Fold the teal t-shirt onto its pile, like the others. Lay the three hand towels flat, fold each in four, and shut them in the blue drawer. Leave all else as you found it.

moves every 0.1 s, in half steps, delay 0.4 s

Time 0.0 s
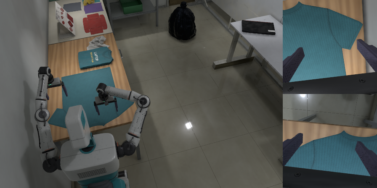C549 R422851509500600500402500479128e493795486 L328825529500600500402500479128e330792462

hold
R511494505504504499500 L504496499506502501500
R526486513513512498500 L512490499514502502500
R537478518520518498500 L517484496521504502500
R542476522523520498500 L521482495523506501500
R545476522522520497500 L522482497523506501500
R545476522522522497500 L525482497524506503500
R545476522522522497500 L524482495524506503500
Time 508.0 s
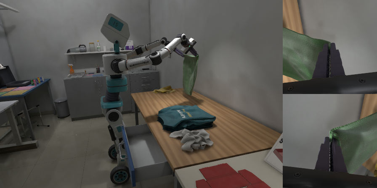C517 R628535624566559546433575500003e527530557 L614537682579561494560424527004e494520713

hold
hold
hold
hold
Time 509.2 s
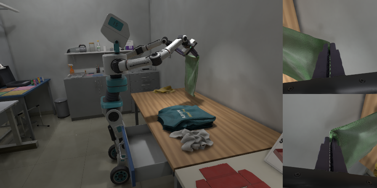C517 R628535625565559548434575499003e528531558 L615536682580560496559423525004e495519711

hold
hold
hold
hold
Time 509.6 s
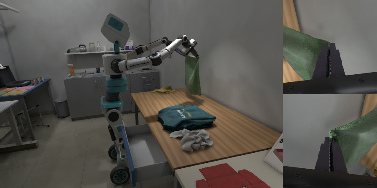C517 R629535625565559548434575499003e528531558 L615536682580560496559423525004e495519711

hold
hold
hold
hold
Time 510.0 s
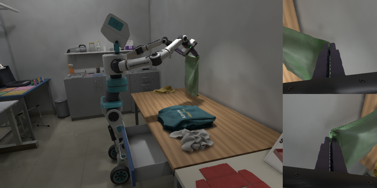C517 R629535625565559548434575499003e528531558 L615536682580560496559423525004e495519711

hold
hold
hold
hold
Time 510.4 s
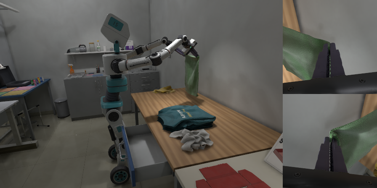C517 R629535625565559548434575499003e528531558 L615536682580560496559423525004e495519711

hold
hold
hold
hold
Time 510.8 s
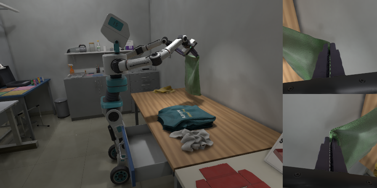C517 R629535625565559548434575499003e528531558 L615536682580560496559423525004e495519711

hold
R496518491498500501500 L496518508500500503500
R492536489498500504500 L492536509499500506500e494506519
R489546486498500507500 L486544508499500506500
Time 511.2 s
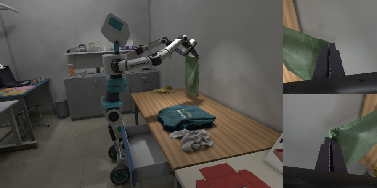C517 R629535625565559548434575499003e528531558 L615536682580560496559423525004e495519711

R484546485498500507500 L482542509499498506500
R478544484498500507500 L476544508498498507500
R475546484498500507500 L472546506498498507500
R471546482496500508500 L468546507498500507500
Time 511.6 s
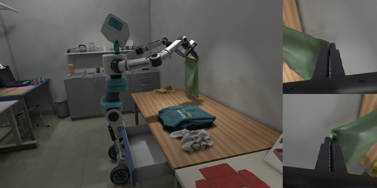C517 R627539624564559548433574499003e528533556 L614540682579562495561425525004e495520712

R466548481496500511500 L462546503498500507500
R457548480496500511500e485508461 L456548501497500510500
R450550477496500511500e482510456 L449548499497500510500
R446548475496500508500 L443548498497498510500
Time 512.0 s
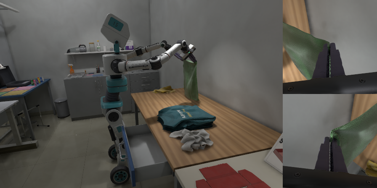C517 R623548623561562549430571498003e526538550 L610549681576565494564427525004e493523719

R446552475494500509500 L440554497497498510500
R445554477496498511500 L442554499498500511500
R443556478496498511500 L442556499497500512500
R442558476494500512500 L439558496496500511500
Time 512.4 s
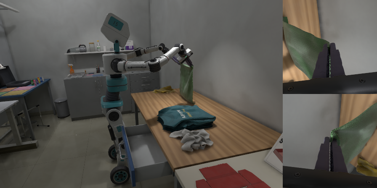C517 R612559620555567549424565496003e522543539 L599560679572569490569432526004e490527729

R441560475494500512500 L436560496496500511500
R438562474496498511500 L434562495497500512500e482512526
R436562476496498511500 L434562495498498511500
R436562476494498512500e467508463 L434560495498498511500
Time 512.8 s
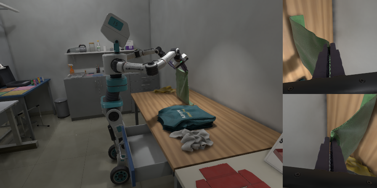C517 R601569618551570550421561494003e518546533 L588570676567573488573437527004e488529734

R436562476494498512500e465504464 L432562496497500512500
R435564474494500512500e466508468 L429564496497500512500
R435566474494500509500e467504470 L430566493498500511500
R435566474494498509500 L430566493498500511500
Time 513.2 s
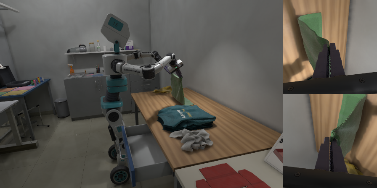C517 R588582615545575549417555492003e512550525 L575582673562577485578443527004e484533740

R432564474494498512500 L427566493498500511500
R432564474494498512500 L428562494498500511500
R432564474493498510500 L427564493498500511500
R432562474494500509500 L427564493498498511500
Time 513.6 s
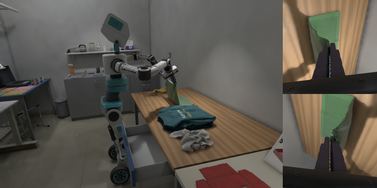C517 R574595611538578549413549490004e504551518 L561595670556581482582450527004e481538744

R432562474494500509500 L430562493498498511500e490520510
R433560475493498510500 L430560493498500511500
R435560474493498510500 L430558493498500511500
R435560474494498509500 L430558493498500511500
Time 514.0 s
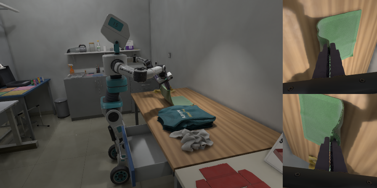C517 R559608608531582548410542488004e497553512 L546609666549585479586456527004e479544747

R435556474494498509500 L430556493499500508500
R436554476492500509500 L431554495499498508500
R439552476492500509500 L434550495498498511500
R442548476494498509500 L435546494498500511500
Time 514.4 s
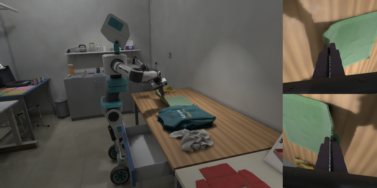C517 R545621604525585547408536486004e490552508 L531621663543587477589463527004e477550748

R443542475494498509500 L438542494500500510500
R447536477493498508500 L441536495499500508500
R450534480493498508500 L445532497499500508500e493516500
R453530478493500508500 L449528496499500508500
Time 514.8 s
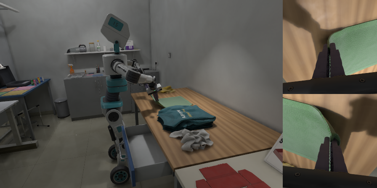C517 R531632601520587545406530484004e486552505 L518633660537589475591469527004e476558748

R456526478492500506500 L452524496500498510500
R459524479492498506500 L453520498500498510500
R463520481493498508500 L456518498499500508500
R476512485 L471510502
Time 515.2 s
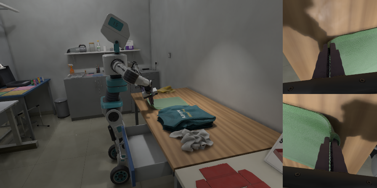C517 R519639598514588545405524482004e482552504 L506640657532591473593475526004e474563748

L488504507
hold
hold
R502502489492500503521 L493498508501498504521
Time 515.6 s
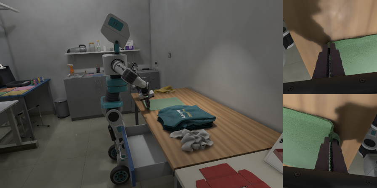C517 R510644596510590543404519481004e480551503 L497645655526592471595481525004e473567747

R500502487491500504540 L490496507500498507540
R500500487491500504540 L492494509500498507540
R500496490491498504540 L492488509500500507540
R502484496488498507540 L496478508502500509519
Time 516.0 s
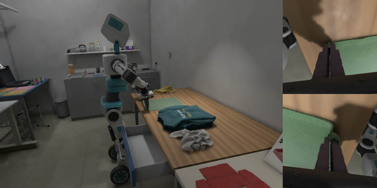C517 R509644596508590543404518481004e480551503 L496645654526592471595482525004e473568747

R508472494484498509529 L500470510505500514500
R513460490484498509500 L507460512506502515500
R518452491484498509500 L512450513506502515500
R526448495485500506500 L521446514507502512500
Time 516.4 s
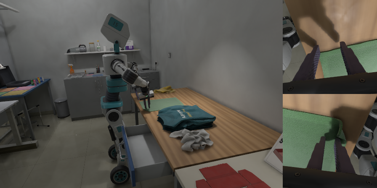C517 R509644594505593537403513479032e482552504 L494643656521594471596486525050e473565748

R536446498487500502500 L532446516509500508500
R548444501488500501500e543494523 L543444517509500506500
R556440505488500501500e550498530 L552442519511500504500
R562440508487500500500e555500536 L559442521512500506500
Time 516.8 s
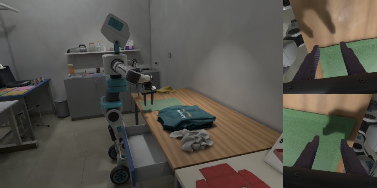C517 R512634592498597526403504477050e486553506 L496634659511596476597495524050e476557748

R564446509487500500500 L561444521510500507500
R563450510488500501500 L560450520509500506500
R558456511488500501500 L557456519511500504500e519464476
R556464511489500498500 L554462519511500504500
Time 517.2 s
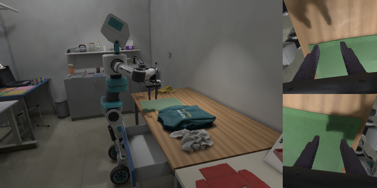C517 R523621593497599517403501477050e495553511 L506621663506598483597498524050e479547746

R553470510490500497500 L550470517510500503500
R550474513492500496500 L548474514510500500500
R548476511492500496500 L547476512510500500503
R547480509490500497500 L548480511508500501500
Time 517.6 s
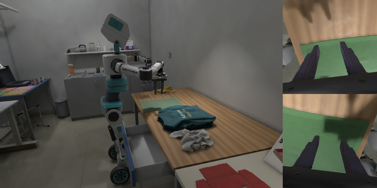C517 R537611595496600508403498477050e507552521 L519610667501600491597501524050e484540741

R544486509490500497500 L544486509508500501500
R526492505 L526492505
hold
hold
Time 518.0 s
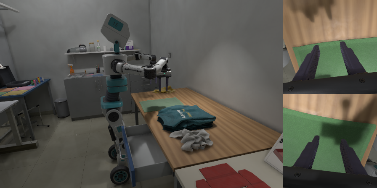C517 R548605597498600501403498477050e515551529 L530605670500600498597501524050e488536735

hold
hold
hold
hold
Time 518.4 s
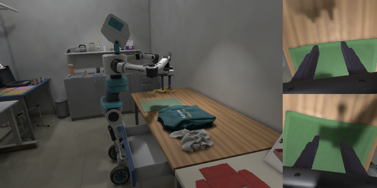C517 R552603598499600498403498477050e519550534 L535603671499600501597501524053e490534731

R500506497500484500500 L502508493
R499512496500470500500 L505514486
R500516493500464500500 L507516482
R500516493501464502503 L507514482
R498514494501464502500 L505514484
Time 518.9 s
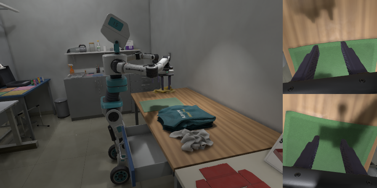C517 R552604598499600498403499475050e519550534 L535603671499600501597500524053e490534731

R498514494500464500500 L505514484500502500500
R500514493502464499500 L505514484
R500514493502464499500 L505514484
R499514496500464500500e496498495 L505514484
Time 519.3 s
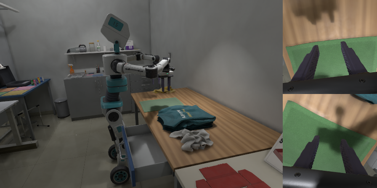C517 R552607597499600498413498450050e518551533 L536607668499600501597501524053e492536728

R499514496500464500500e498496497 L505514486
R501514494501464502500 L506514488499500498500
R498514494501464502500 L505516486
R498514494500464500500 L503514488
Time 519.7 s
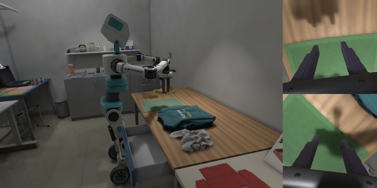C517 R552610595500600498431499428053e516552531 L537610664499600501597501523053e494538725

R499514496500464500500 L502514489500502500500
R500514497500464500500 L503514490
R500514497500464500500 L503516490e504502489
R499514496500464500500 L504514492
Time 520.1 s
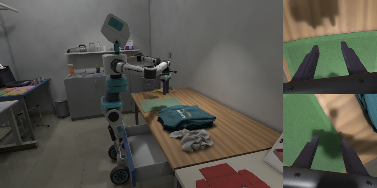C517 R552613594500600499453499412053e515552530 L538613661499600500597500523053e495540722

R499514496501464502500 L502512493
R499514498503464500500 L501514494
R500514500502464499500 L502516496499502498503
R500514500500464500500 L502516496
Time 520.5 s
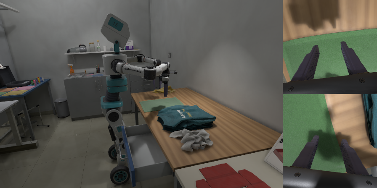C517 R552616594500600499479499402053e515553529 L539616659499600501598501522053e496541720

R500514500500464500500 L502514499
R500514500500464500500 L500514500
R500514500500464500500 L500514500
R500514500500464500500 L500514500
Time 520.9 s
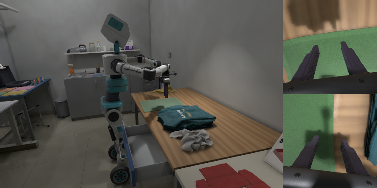C517 R551620593500600500510500401053e514554528 L539620658500600500598500521054e497543719

R500514500500464500500 L500514500
R500514500500464500500 L500512500
R500512500500464500500 L500512500500502500500
R500512500500466500500 L500512500
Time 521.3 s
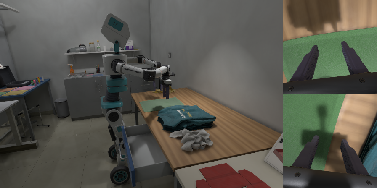C517 R551622593500600500534500406053e514555528 L539623658500600500598500521056e497544719

R500512500500466500500 L500512500
R500512500500464500500 L499514498
R500512500500464500500 L499514498500500500497
R500514500500464500500e501498502 L500514500
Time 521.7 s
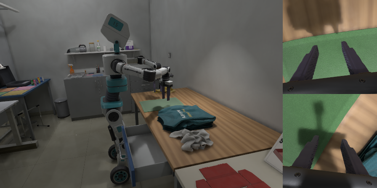C517 R551625593500600500559500419053e514556528 L539625658500600500598500520056e497546719

R500514500500464500500e501498502 L501512502
R500514500500464500500 L501514502500502500500
R500516500500464500500 L500514500
R500516500500464500500 L499514498
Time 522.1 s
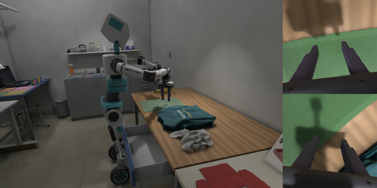C517 R551628593500600500578500438053e513557528 L539628657500600500598500520054e497548718

R500514500500464500500 L500516500
R500516500500464500500 L500518500
R500518500500466500500 L500518500
R500518500500466500500 L500518500
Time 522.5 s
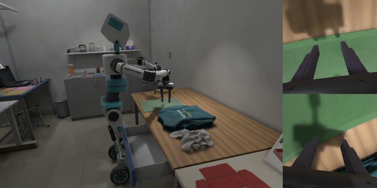C517 R551632593500600500594500465053e514557529 L539632657500600500598500519053e497550718

R500518500500466500500 L500520500502502499500
R500522500500470500500 L500522500e502504493
R500526500500474500500 L500524500500500500500
R500528500500476500500 L500526500
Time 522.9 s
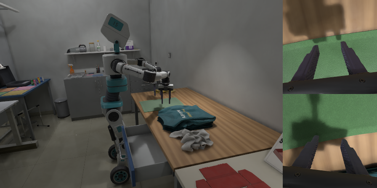C517 R551635593500600500599500488053e514558529 L539635657500600500598500519053e497551717

R500526500500480500500 L500528500
R500518500500488500500 L500518500
hold
hold
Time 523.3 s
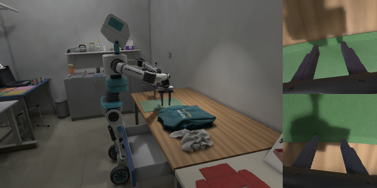C517 R551640593500600500599500511053e514560529 L539640658500600500598500519053e497553716

hold
R500504500 L502504499
R500510500 L502510499
R498514501 L500514500
R498514501 L500514500
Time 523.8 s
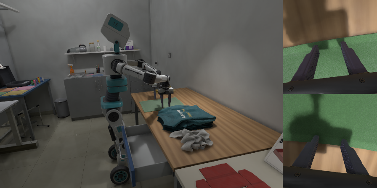C517 R551643593500600500598500518053e514561530 L539643657500600500598500519053e497555716

R500514500 L500514500
R500512500 L500512500
R500508500 L500508500
R500502500500498500497 L500502500500500500497
